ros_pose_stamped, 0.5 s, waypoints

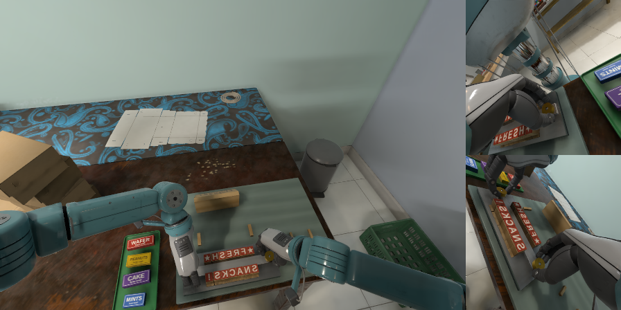R 326 -154 799, 0 0 -100, 89 45 0, 22, tips 14 28 124, 25 64 125, 6 65 125. L 327 67 799, 0 1 -100, 96 29 0, 22, tips 15 -28 124, 25 -65 125, 6 -65 126. Base. Camera 129 -14 1421, 69 -12 -72, -18 -98 0
right_pose: {position: {x: 0.3256, y: -0.1535, z: 0.7994}, orientation: {x: 0.523, y: 0.852, z: 0.002, w: 0.000}}
right_gripper: {position: 0.0219}
right_thumb: {thumb_x: 0.0138, thumb_y: 0.0277, thumb_z: 0.1244}
right_index: {index_x: 0.0249, index_y: 0.0642, index_z: 0.1255}
right_middle: {middle_x: 0.0058, middle_y: 0.0650, middle_z: 0.1254}
left_pose: {position: {x: 0.3272, y: 0.0667, z: 0.7989}, orientation: {x: -0.597, y: -0.802, z: -0.003, w: 0.002}}
left_gripper: {position: 0.0225}
left_thumb: {thumb_x: 0.0150, thumb_y: -0.0276, thumb_z: 0.1242}
left_index: {index_x: 0.0246, index_y: -0.0650, index_z: 0.1254}
left_middle: {middle_x: 0.0065, middle_y: -0.0651, middle_z: 0.1257}
base: {forward: 0.0000, left: 0.0000, turn_left: 0.000}

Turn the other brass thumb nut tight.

right_pose: {position: {x: 0.3255, y: -0.1536, z: 0.7984}, orientation: {x: 0.503, y: 0.865, z: 0.002, w: 0.000}}
right_gripper: {position: 0.0310}
right_thumb: {thumb_x: 0.0148, thumb_y: 0.0233, thumb_z: 0.1244}
right_index: {index_x: 0.0248, index_y: 0.0697, index_z: 0.1254}
right_middle: {middle_x: 0.0058, middle_y: 0.0697, middle_z: 0.1254}
left_pose: {position: {x: 0.3270, y: 0.0669, z: 0.7978}, orientation: {x: -0.502, y: -0.865, z: -0.001, w: 0.001}}
left_gripper: {position: 0.0294}
left_thumb: {thumb_x: 0.0159, thumb_y: -0.0243, thumb_z: 0.1242}
left_index: {index_x: 0.0246, index_y: -0.0680, index_z: 0.1254}
left_middle: {middle_x: 0.0065, middle_y: -0.0688, middle_z: 0.1257}
